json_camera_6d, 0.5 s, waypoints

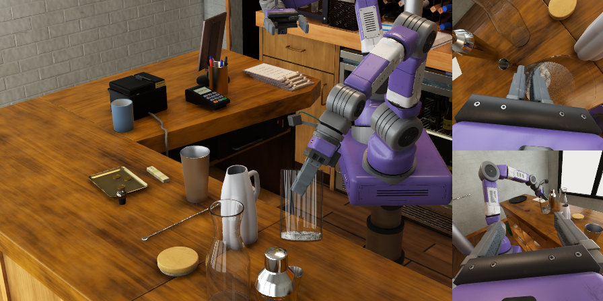R 192 -370 2154, 18 47 -86, -98 8 -16, 94. L 166 86 1619, -48 88 3, -2 -4 100, 15. Camera 983, -2 -91 -42
{"right": {"position": [0.192, -0.370, 2.154], "rotation": [0.005, -0.877, -0.480, -0.984, 0.082, -0.160], "gripper": 0.094}, "left": {"position": [0.166, 0.086, 1.619], "rotation": [-0.878, -0.477, -0.035, -0.016, -0.044, 0.999], "gripper": 0.015}}

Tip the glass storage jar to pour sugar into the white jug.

{"right": {"position": [0.192, -0.370, 2.154], "rotation": [0.005, -0.878, -0.479, -0.984, 0.082, -0.160], "gripper": 0.094}, "left": {"position": [0.079, 0.045, 1.620], "rotation": [-0.791, -0.543, 0.282, 0.172, 0.246, 0.954], "gripper": 0.000}}
